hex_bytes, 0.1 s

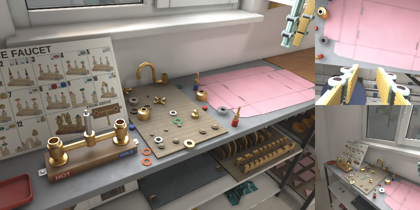R 477 239 787, 2 100 -1, 88 -1 47, 41. Camera 1303, 3 56 83, 100 -5 0

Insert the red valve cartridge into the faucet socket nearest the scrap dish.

7CF6F48997F1813811DCB
